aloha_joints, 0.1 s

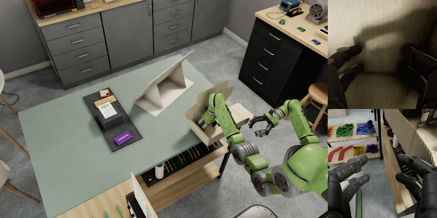R joints 25 -18 50 66 117 -137 53, 457 -133 900, 15 89 -44, 99 -16 -1, 46, tips 18 -31 147, 18 31 146, -18 31 146, -18 -31 146. L joints -12 22 42 40 40 -120 -34, 632 81 880, 13 0 -99, -5 100 -1, 65, tips 18 41 146, 18 -41 146, -18 -40 146, -18 41 147. Torso joints 697. Base. Camera -27 791 2075, 57 -35 -75, -51 -86 1
[-0.217, 0.386, 0.739, 0.694, 0.690, -2.096, -0.594, 0.52, 0.018, 0.041, 0.146, 0.018, -0.041, 0.146, -0.018, -0.040, 0.146, -0.018, 0.041, 0.147, 0.431, -0.307, 0.879, 1.145, 2.043, -2.395, 0.930, 0.36, 0.018, -0.031, 0.147, 0.018, 0.031, 0.146, -0.018, 0.031, 0.146, -0.018, -0.031, 0.146, 0.697, 0.000, 0.000, 0.000]

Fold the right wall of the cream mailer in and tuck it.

[-0.222, 0.376, 0.701, 0.704, 0.650, -2.042, -0.615, 0.61, 0.018, 0.042, 0.147, 0.018, -0.051, 0.148, -0.018, -0.041, 0.146, -0.018, 0.041, 0.147, 0.422, -0.294, 0.871, 1.138, 2.033, -2.380, 0.926, 0.36, 0.018, -0.030, 0.147, 0.018, 0.031, 0.146, -0.018, 0.030, 0.146, -0.018, -0.031, 0.146, 0.696, 0.000, 0.000, 0.000]
